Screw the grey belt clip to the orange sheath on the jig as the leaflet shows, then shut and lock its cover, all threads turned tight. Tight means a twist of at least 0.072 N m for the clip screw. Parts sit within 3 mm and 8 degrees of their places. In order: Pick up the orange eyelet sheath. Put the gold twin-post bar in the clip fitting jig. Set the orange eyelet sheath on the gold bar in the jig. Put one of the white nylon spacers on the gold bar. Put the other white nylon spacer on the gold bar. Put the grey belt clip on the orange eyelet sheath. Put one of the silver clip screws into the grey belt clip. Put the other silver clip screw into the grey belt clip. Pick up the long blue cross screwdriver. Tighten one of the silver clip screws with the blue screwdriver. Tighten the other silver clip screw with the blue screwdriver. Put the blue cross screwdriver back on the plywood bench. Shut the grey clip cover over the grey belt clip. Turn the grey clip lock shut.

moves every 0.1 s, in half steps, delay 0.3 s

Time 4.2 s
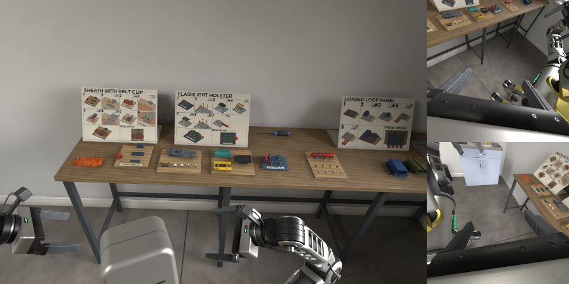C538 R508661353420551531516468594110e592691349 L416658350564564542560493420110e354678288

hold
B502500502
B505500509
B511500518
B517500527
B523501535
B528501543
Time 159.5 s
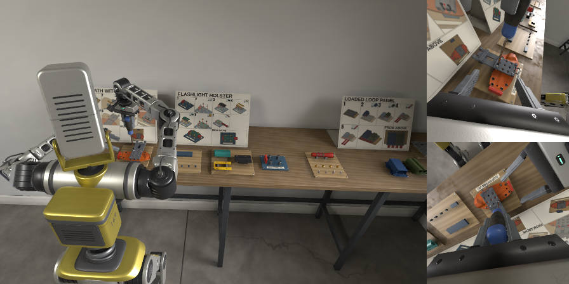C538 R405688518500600500402500520029e462650477 L389713513579557521526500403079e302700447

R500510500500500500500
hold
hold
R501506502
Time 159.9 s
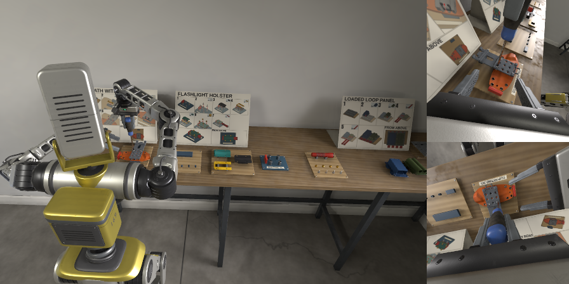C538 R405689518500600500400500500029e462651477 L389712513579557521526500403079e302700447

hold
R501506502500508500500
R501506502500546500500
R502506499500590500500
R501506497502612499500
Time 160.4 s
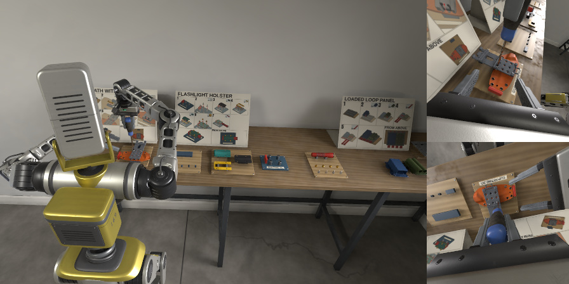C538 R405689518500600500400500500029e462651477 L389713513579557521526500403079e302700447

R502506499500616500500
R499506498500616500500
R499506498500616500500
R499506498500614500500
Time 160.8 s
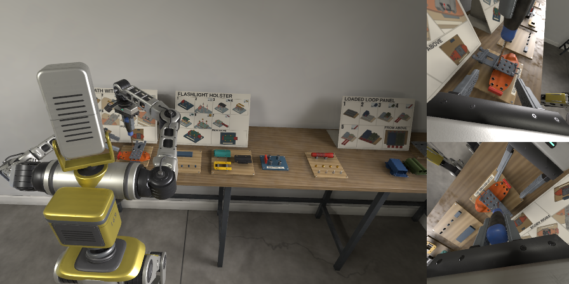C538 R405690517500600500426500567029e463651477 L389713513579557521526500403079e302700447

R500506500498616501500
R500506500498616501500
R498506496500616500500
R498506496500616500500
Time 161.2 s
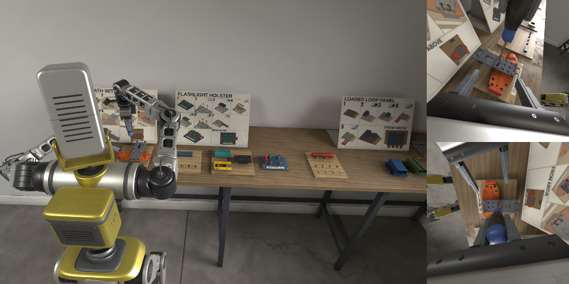C538 R405690517500600501500499600029e463650477 L389713513579557521526500403079e302700447

R498506501498616501500
R498506501498616501500
R498506501498616501500
R496506500500616500500
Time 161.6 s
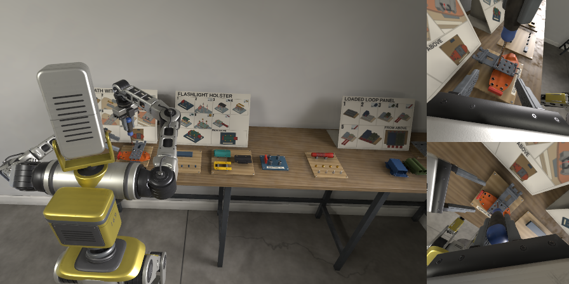C538 R405690517500600501574499567029e463649477 L389713513579557521526500403079e302700447

R496506500500616500500
R496504500500616500500
R499504503499616503500
R499504503499616503500
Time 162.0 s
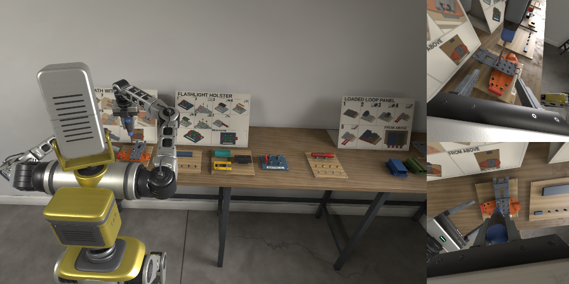C538 R404690517501600501599499489029e462648476 L389713513579557521526500403079e302700447

R498504501501616502500
R500504500501614502500
R498504501501612502500
R498504501501594502500
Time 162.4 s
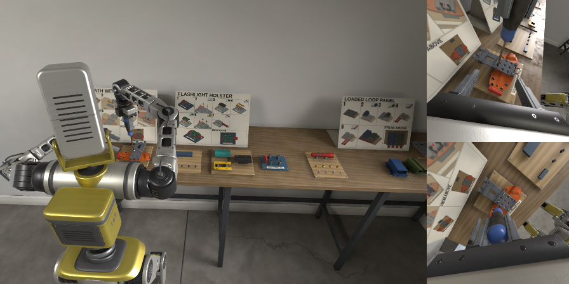C538 R404690517501600500567500426029e462647476 L389713513579557521526500403079e302700447

R496504502500570500500
R502496504499538503500
R501490502499510503500
R500488500501480502500
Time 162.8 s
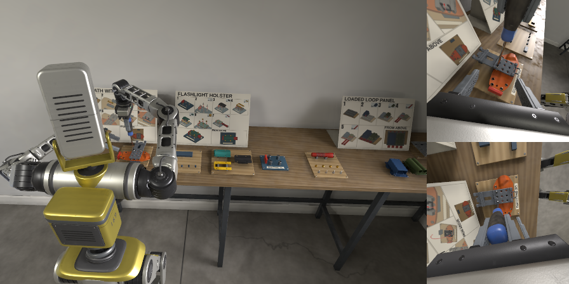C538 R404690517501600500496500400029e462646476 L389713513579557521526500403079e302700447

R497494497502452499500
R500498500500420500500
R501500497500398500500
R501500497500390500500
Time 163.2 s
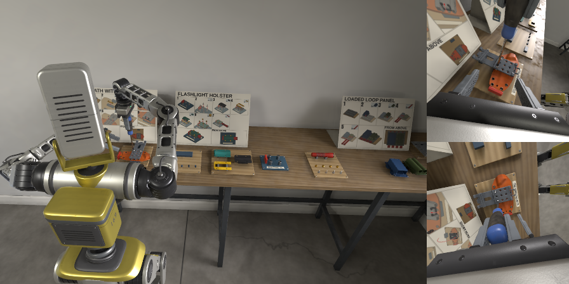C538 R404688517500600500507500400029e462645476 L389713513579557521526500403079e302700447

R500500500500388500500
R500500500500386500500
R500500496502386499500
R500500496502386499500
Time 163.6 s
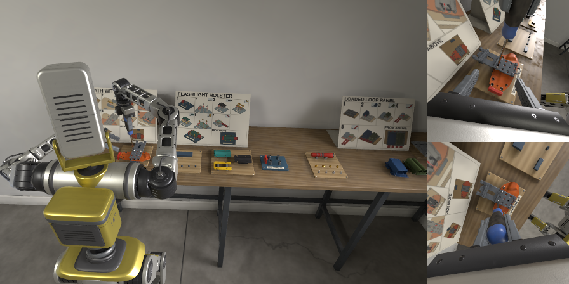C538 R405688517500600500568500427029e462646476 L389713513579557521526500403079e302700447

R502500499500386500500
R498500501499386498500
R503500501500386500500
R502500499500386500500
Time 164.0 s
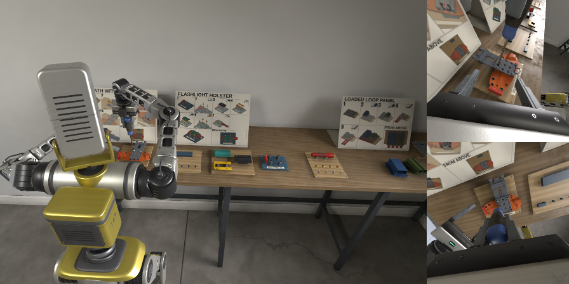C538 R405688517500600501600500501029e463648476 L389713513579557521526500403079e302700447

R503500501500386500500
R501498502500386500500
R501498502500386500500
R503500501500386500500
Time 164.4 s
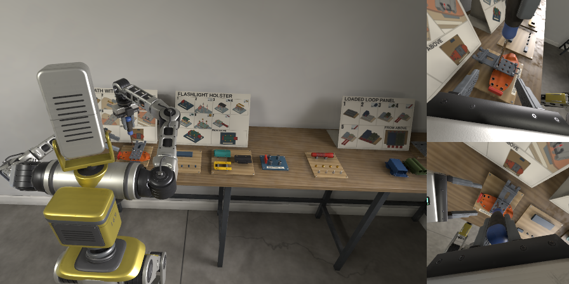C538 R405688517500600500558500582029e463649476 L389713513579557521526500403079e302700447

R503500501500386500500
R501500502500386500500
R501500502500386500500
R496500502499386498500
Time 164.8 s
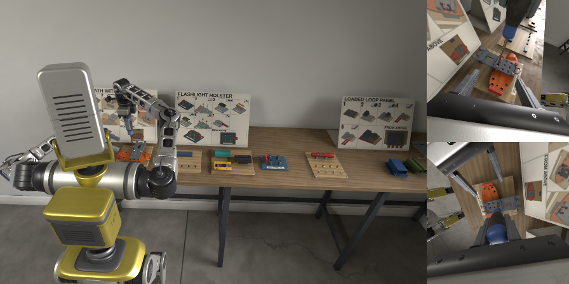C538 R405688517500600500488500599029e463649477 L389713513579557521526500403079e302700447

R497498503499386498500
R498500501500386500500
R500500500500394500500
R500504500500432500500
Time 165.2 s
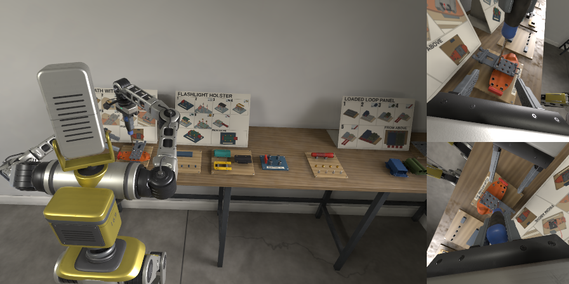C538 R405688518500600500419500558029e462650477 L389713513579557521526500403079e302700447

R500508500500474500500
R500510500
R500510500
hold
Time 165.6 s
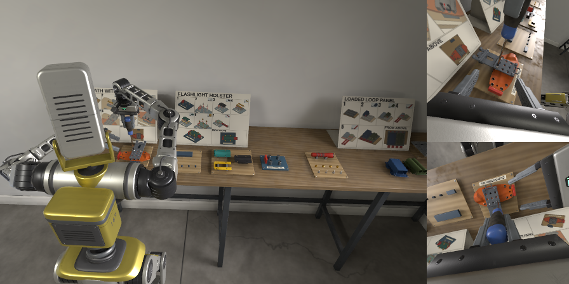C538 R405689518500600500400500500029e462651477 L389713513579557521526500403079e302700447

hold
hold
R501506502500546500500
R500506500500592500500
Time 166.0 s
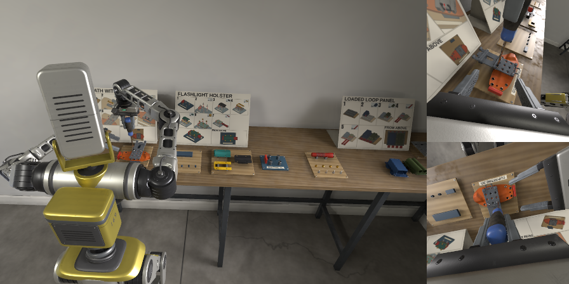C538 R405690518500600500400500500029e462651477 L389713513579557521526500403079e302699447

R502506499500614500500
R502506499500616500500
R502506499500616500500
R501506497500616500500
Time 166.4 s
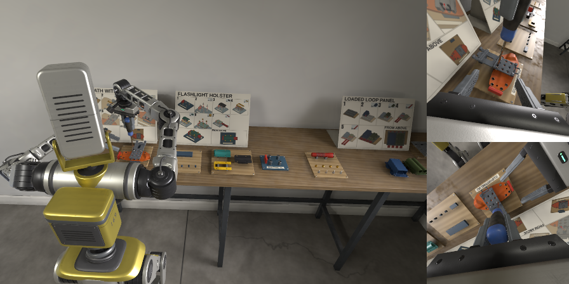C538 R405690518500600500409500541029e462651477 L389713513579557521526500403079e302700447

R501506497500616500500
R499506498500616500500
R498506496500616500500
R498506496500616500500
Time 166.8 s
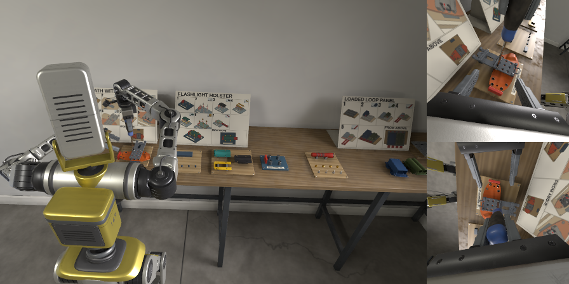C538 R405690517500600501470499595029e463651477 L389713513579557521526500403079e302700447

R498506501498616501500
R497506499498616501500
R497504499498616501500
R498504501498614501500
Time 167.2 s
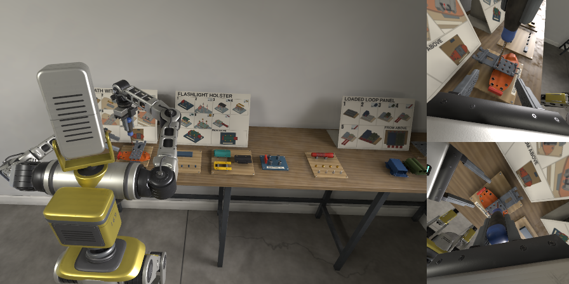C538 R405690517500600501559499581029e463650477 L389713513579557521526500403079e302700447

R496504502498614501500
R496504500500616500500
R496504500500616500500
R497504499501616502500
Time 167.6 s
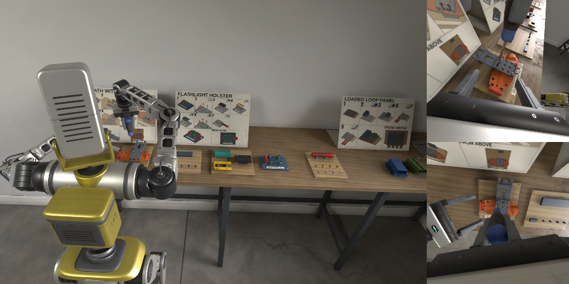C538 R405690517500600500599500511029e462649476 L389713513579557521526500403079e302700447

R498504501501616502500
R499504503499616503500
R499504503499616503500
R498504501501612502500
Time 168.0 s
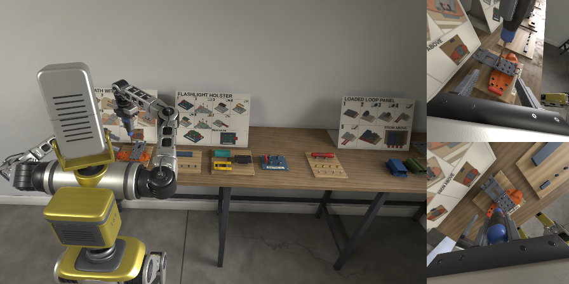C538 R404690517501600501574500433029e462648476 L389713513579557521526500403079e302700447

R500504500501594502500
R496504502500570500500
R496496502500538500500
R498490501500510500500
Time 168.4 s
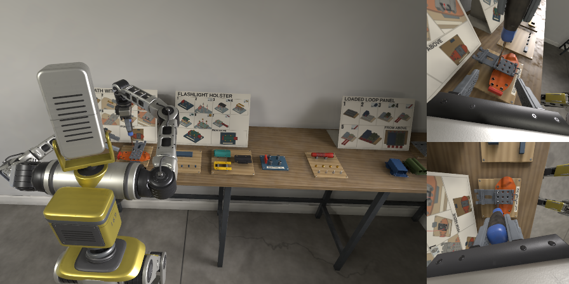C538 R405690517501600500513500401029e462647476 L389713513579557521526500403079e302700447

R500488500501480502500
R502494499501452502500
R499498498500420500500
R499500498500398500500
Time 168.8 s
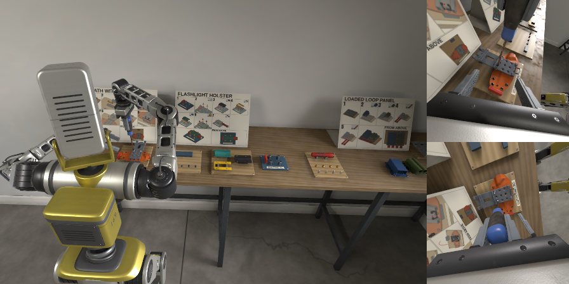C538 R404688517500600500496500400029e462646476 L389713513579557521526500403079e302700447

R499500498500388500500
R502500499500386500500
R502500499500386500500
R502500499500386500500
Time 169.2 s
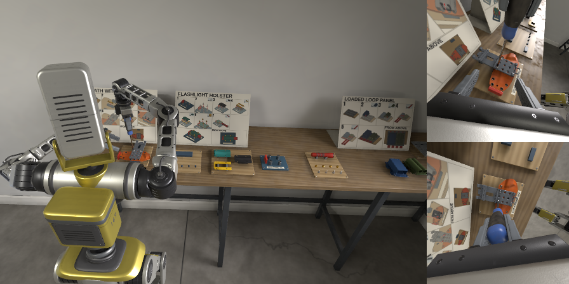C538 R404688517500600500560500420029e462647476 L389713513579557521526500403079e302700447

R502500499500386500500
R502500499500386500500
R502500499500386500500
R500500500500386500500
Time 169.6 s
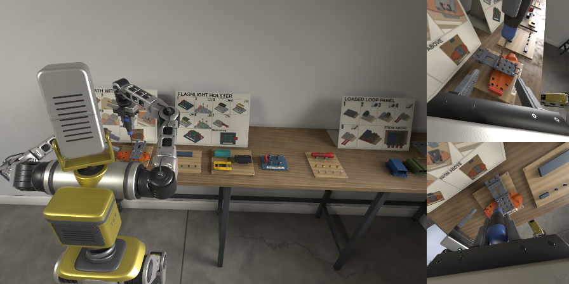C538 R405688517500600500600500491029e463648476 L389713513579557521526500403079e302700447

R499500498502388499500
R499500498502386499500
R503498501500386500500
R503500503498386501500
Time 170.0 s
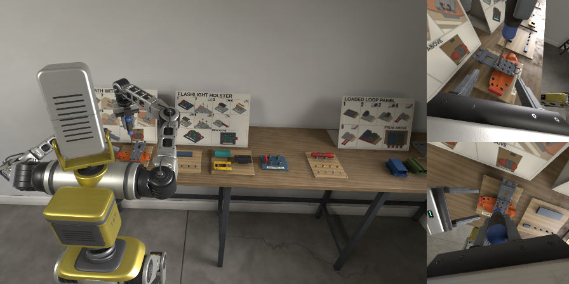C538 R405688517500600500573500568029e463649476 L389713513579557521526500403079e302700447

R503500501500386500500
R501500502500386500500
R501498502500386500500
R501500502500386500500
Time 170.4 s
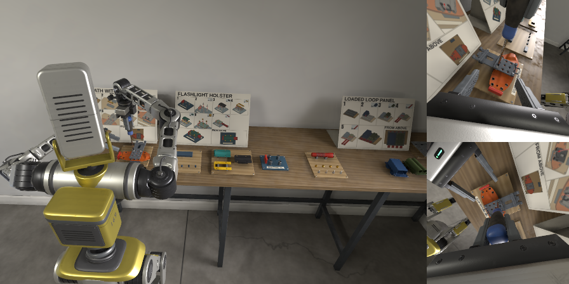C538 R405689517500600500509500600029e463650477 L389713513579557521526500403079e302700447

R500500500502386499500
R500500500502386499500
R496500502499386498500
R496500502499394498500
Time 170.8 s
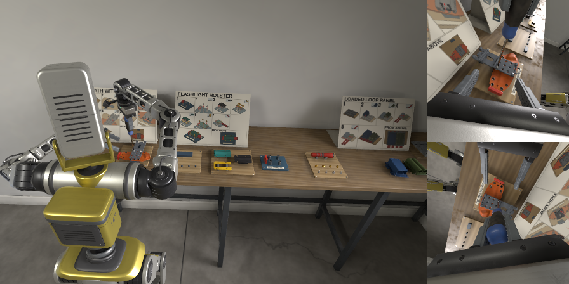C538 R405688517500600500425500566029e463650477 L389713513579557521526500403079e302700447

R498504501500432500500
R500508500500474500500
R500510500
R498508501
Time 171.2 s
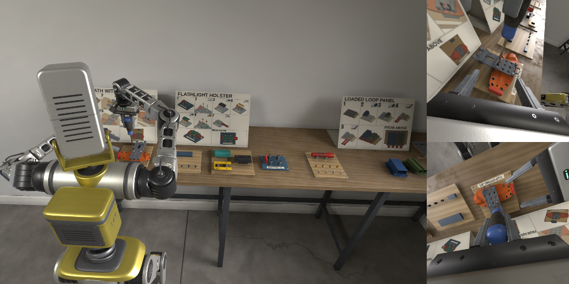C538 R405689518500600500400500502029e462651477 L389713513579557521526500403079e302700447

R500508500
hold
hold
R500506500500546500500
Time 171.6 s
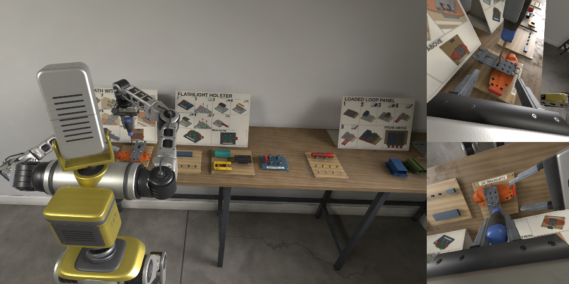C538 R405690518500600500400500500029e462651477 L389712513579557521526500403079e302699447

R500506500500594500500
R500506500500614500500
R500506500500616500500
R503506497501616502500
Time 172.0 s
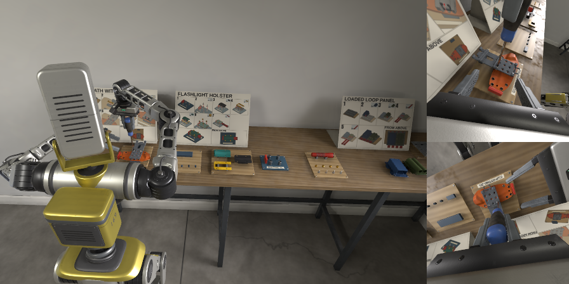C538 R405690517500600500402500522029e462651477 L389713513579557521526500403079e302700447

R503506497501616502500
R500506500498616501500
R500506500498616501500
R498506496500616500500
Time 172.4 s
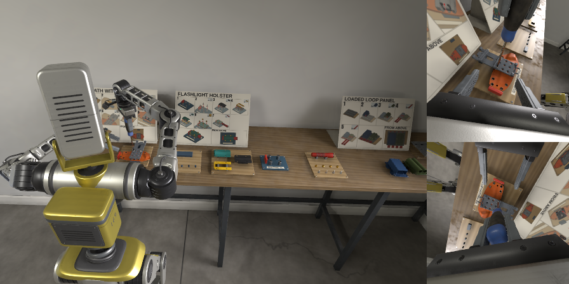C538 R405690517500600501460499591029e463651477 L389713513579557521526500403079e302700447

R498506496500616500500
R498506501498616501500
R498506501498616501500
R498506501498616501500
